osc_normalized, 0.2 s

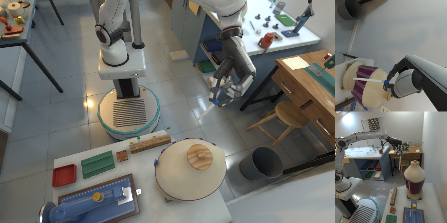R 661 400 454, 50 -58 -65, 63 75 -19, 0, tips 30 54 177, 31 88 178, 9 62 106, -14 57 94, -30 54 89. Camera 949 143 881, -52 15 -84, 17 98 7

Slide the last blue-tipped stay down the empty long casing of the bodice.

[0.100, 0.132, 0.175, 0.131, -0.115, -0.111, 1.00, 0.000, 0.000, 0.000, 0.000, 0.000, 0.000, 0.000, 0.000, 0.000, 0.000, 0.000, 0.000, 0.000, 0.000, 0.000]
